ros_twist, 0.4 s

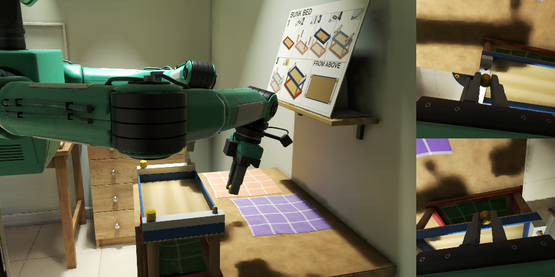R 576 -257 187, -26 0 -97, 0 -100 0, 18. L 506 -48 234, -14 0 -99, 0 -100 0, 18. Base. Camera 346 -995 518, 21 94 -26, 98 -22 0

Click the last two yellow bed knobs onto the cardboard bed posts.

right_twist: {linear: {x: -0.079, y: -0.141, z: 0.098}, angular: {x: 0.00, y: 0.00, z: 0.00}}
right_gripper: {position: 0.000}
left_twist: {linear: {x: -0.001, y: 0.000, z: 0.000}, angular: {x: 0.00, y: 0.00, z: 0.00}}
left_gripper: {position: 0.000}
cmd_vel: {linear: {x: 0.000, y: 0.000}, angular: {z: 0.000}}
